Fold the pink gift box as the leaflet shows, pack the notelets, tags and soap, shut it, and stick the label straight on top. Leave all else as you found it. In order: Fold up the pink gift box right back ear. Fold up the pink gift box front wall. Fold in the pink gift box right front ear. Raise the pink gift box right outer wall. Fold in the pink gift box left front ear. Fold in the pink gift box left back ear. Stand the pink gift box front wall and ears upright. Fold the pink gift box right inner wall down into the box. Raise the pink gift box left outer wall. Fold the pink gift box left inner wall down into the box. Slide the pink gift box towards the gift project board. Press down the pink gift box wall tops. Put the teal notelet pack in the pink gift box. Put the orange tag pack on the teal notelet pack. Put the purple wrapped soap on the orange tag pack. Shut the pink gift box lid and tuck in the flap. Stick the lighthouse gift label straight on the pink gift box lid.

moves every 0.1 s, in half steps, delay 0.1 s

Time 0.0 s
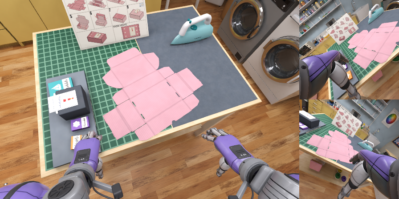C565 R557628261500600500481500598096t515488623i521606624m504606625r487607622e622620217 L467633260500600500518500402096t515512623i521394624m504394625r487393622e401602213

hold
R500498500 L500498500
R500490500e499496504 L500490500e502504508
R500478498e498488507 L500478498e503502512
R500468500e496478507 L500468498e503492512
R500460500e496470507 L500460500e504482509
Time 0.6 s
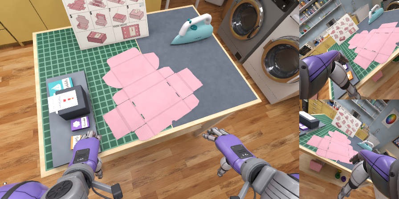C565 R557625260500600500481500598096t515488623i521606624m504606625r487607622e621618218 L467630260500600500518500402096t515512623i521394624m504394625r487393622e402602215

R500452500e494466510 L502452500e506476509
R500448498e491464514 L500448500e508474508
R500452500502500500500e492466510 L500452500e508472506
R500458500e497466505 L500456500502500500500e504470501
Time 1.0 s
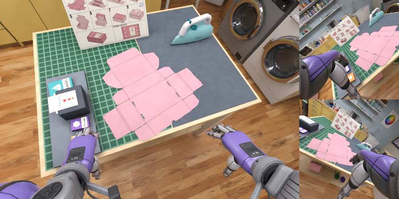C565 R557615260500600500481500598096t515488623i521606624m504606625r487607622e620610221 L467620260500600500518500402096t515512623i521394624m504394625r487393622e403596217

R500460500e499466502 L500460500e504470499
R500460500e497466503 L500462500e504470501
R500458500e497464503 L500458500e504468501
R500458500e498462500 L500458500e504466501
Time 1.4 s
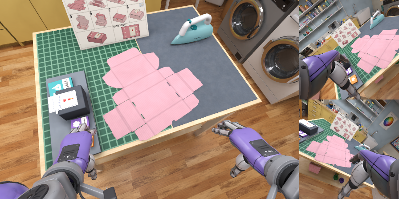C565 R557606260500600501481499598096t515488623i521606624m504606625r487607622e619603221 L467611260500600501518501402096t515512623i521394624m504394625r487393622e404590217

R500454498e497460503 L500454500e506462501
R500450498e497456503 L500450500500500502500e506458499
R500450500e496456501 L500448498e506458499
R500452500e498456499 L501452498e505460497
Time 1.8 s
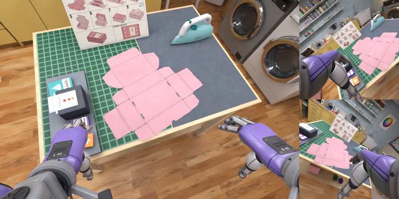C565 R557596260500600501481499598096t515488623i521606624m504606625r487607622e618594222 L467601260500600501518501402096t515512623i521394624m504394625r487393622e405582216

R500460500e499464496 L502462500e501466496
R500462498e499464496 L500464500e503466495
R500458498e499462496 L500456500502500500500e502464493
R502460500502500501500e501464494 L500458500e502466493
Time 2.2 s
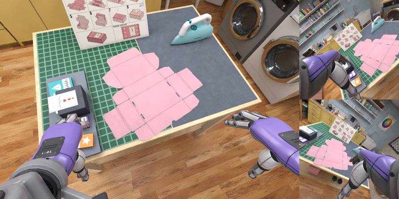C565 R557587260500600501481499598096t515488623i521606624m504606625r487607622e618586221 L467592260500600501518501402096t515512623i521394624m504394625r487393622e406574215

R502462500e499466494 L500462498e503466495
R500462498e500462492 L500464498e504466491
R500464498e498462492 L500464500e503466489
R500462500e498460492 L500462500e505466488
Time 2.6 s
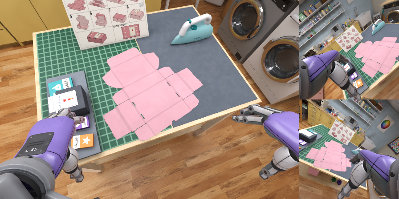C565 R557579260499600502481498598096t515488623i521606624m504606625r487607622e618578220 L467584259500600502518502402096t515512623i521394624m504394625r487393622e407567213

R500458500e498456490 L502456500e507462486
R500460500e498458490 L500460500e509466486
R500466502e495462489 L500466500e509472486
R499470502500500500500e497464486 L500472502e510474481
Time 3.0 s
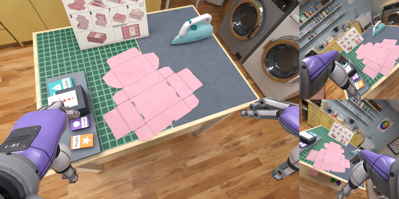C565 R557571260499600502481498598096t515488623i521606624m504606625r487607622e617570218 L468576259500600502518502402096t515512623i521394624m504394625r487393622e408560211

R499482504498500499500e496472484 L499484504498500500500e508482482
R499496504e496488493 L497498505e506498492
R499504504498500499500e497502503 L499506504498500499500e504510501
hold
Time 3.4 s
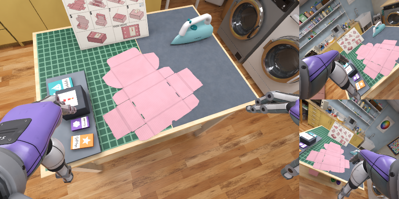C565 R557568260500600500481500598096t515488623i521606624m504606625r487607622e617567216 L467573260500600500518501402096t515512623i521394624m504394625r487393622e410559209

hold
hold
hold
R500498500
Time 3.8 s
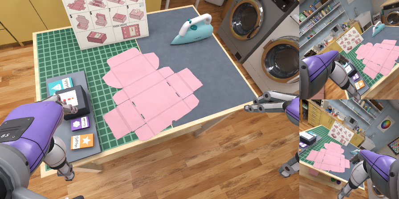C565 R557568261500600500481500598096t515488623i521606624m504606625r487607622e616567216 L467574260500600500518500402096t515512623i521394624m504394625r487393622e410559209

R497502505500498502500
R490508511502496501500
R483514516502494501500e491516513
R475522525505490503500e486526518
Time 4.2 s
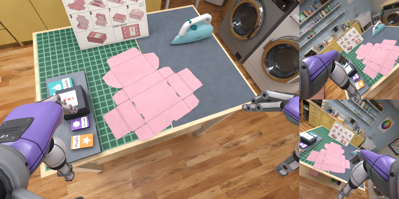C565 R555569262500600501479499598096t515488623i521606624m504606625r487607622e616569218 L467574260500600500518500402096t515512623i521394624m504394625r487393622e410559209

R469530534507488504500e486534518
R462538538507486504500e484540518
R457546541510484506500e480548517
R453552542510482508500e479558513
